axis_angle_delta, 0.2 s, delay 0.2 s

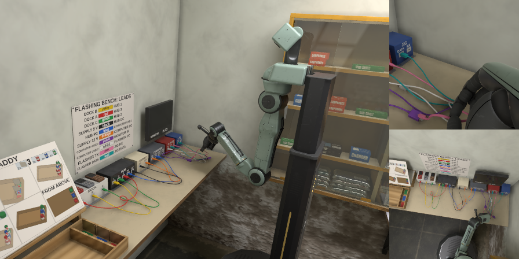R 512 -133 113, 43 8 -90, 16 -99 -1, 0, tips 23 46 129, 25 63 131, 8 54 77, -13 51 68. Base. Camera -286 1391 817, 47 -83 -31, -85 -51 7

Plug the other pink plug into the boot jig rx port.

position: 2.5 2.1 1.2; rotation: -0.01 -0.02 1.00 23.8; thumb: 0.0 0.5 -0.3; index: 0.1 -0.6 -0.4; middle: 0.0 0.0 -0.1; ring: 0.0 0.1 -0.1
base: 0.0 0.0 0.0
